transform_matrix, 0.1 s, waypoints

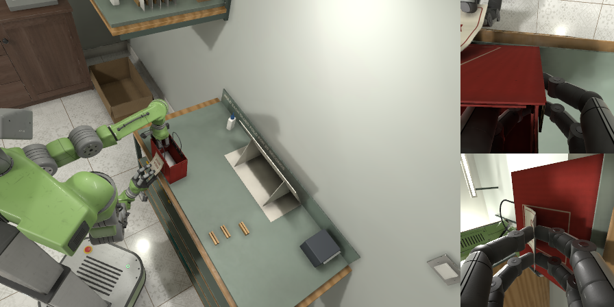R 464 -155 861, 56 -40 72, 59 -42 -69, 0, tips 18 -8 146, 18 3 146, -18 2 146, -18 -9 146. L 589 -132 891, 0 0 -100, 57 82 0, 0, tips 19 6 146, 18 -6 146, -18 -7 146, -18 6 146. Base. Camera -185 -572 2108, 58 7 -81, 33 -93 15
right matrix: -0.582 0.589 0.561 0.464 -0.813 -0.419 -0.404 -0.155 -0.003 -0.691 0.723 0.861; gripper: 0.000; thumb: 0.018 -0.008 0.146; index: 0.018 0.003 0.146; middle: -0.018 0.002 0.146; ring: -0.018 -0.009 0.146
left matrix: -0.819 0.574 0.000 0.589 0.574 0.819 0.000 -0.132 0.000 0.000 -1.000 0.891; gripper: 0.000; thumb: 0.019 0.006 0.146; index: 0.018 -0.006 0.146; middle: -0.018 -0.007 0.146; ring: -0.018 0.006 0.146
base: 0.000 0.000 0.000

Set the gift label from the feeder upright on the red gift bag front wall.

right matrix: -0.581 0.543 0.606 0.472 -0.814 -0.389 -0.432 -0.158 0.001 -0.744 0.668 0.860; thumb: 0.018 0.001 0.141; index: 0.018 -0.009 0.140; middle: -0.018 -0.011 0.140; ring: -0.018 0.002 0.141
left matrix: -0.819 0.574 -0.001 0.588 0.574 0.819 0.001 -0.133 0.001 0.000 -1.000 0.888; thumb: 0.019 -0.015 0.133; index: 0.018 0.026 0.125; middle: -0.018 0.024 0.126; ring: -0.018 -0.025 0.126
